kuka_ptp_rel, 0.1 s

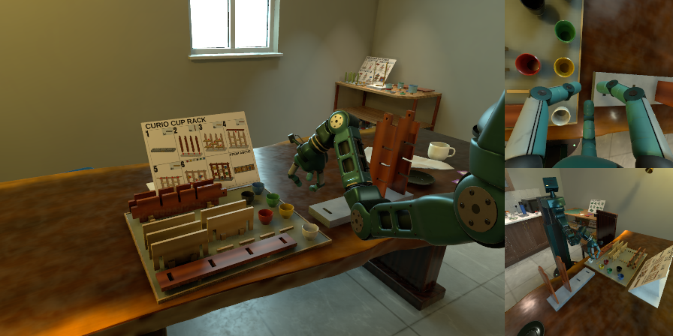R joints 13 50 89 35 -107 109, 660 -83 146, 36 -19 -91, -35 -93 5, 29, tips 0 -23 152, 20 11 152, -20 12 152. Torso joints 528. Base. Camera -135 492 605, 83 -40 -39, -43 -90 2

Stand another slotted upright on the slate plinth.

PTP_REL {A1 -1.53, A2 1.39, A3 -2.49, A4 -0.79, A5 0.93, A6 4.07}
GRIP(30.0)
